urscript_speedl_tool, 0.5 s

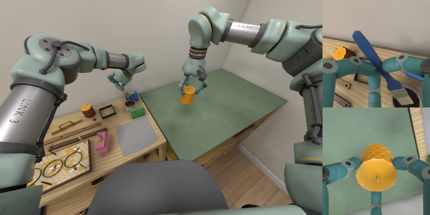R 130 298 410, 0 100 0, -90 0 43, 56, tips 0 -34 146, 30 18 146, -34 20 146. L -276 358 560, -70 65 31, 40 -2 92, 8, tips 0 18 133, 8 -6 131, -4 -6 132. Base. Head -4 45. Camera 548, 0 71 70, 100 0 0

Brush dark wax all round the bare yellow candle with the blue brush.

speedl(in_tool([0.000, 0.000, 0.000, 0.00, 0.00, 0.00]), a=5) # right
rq_move(181) # right
set_thumb([0.000, 0.000, 0.000]) # right
set_index([0.000, 0.000, 0.000]) # right
set_middle([0.000, 0.000, 0.000]) # right
speedl(in_tool([-0.007, -0.001, 0.007, 0.01, 0.00, 0.01]), a=5) # left
rq_move(255) # left
set_thumb([0.000, 0.000, 0.000]) # left
set_index([0.000, 0.000, 0.000]) # left
set_middle([0.000, 0.000, 0.000]) # left
set_base([0.000, 0.000, 0.000])
set_head([0.00, 0.00])
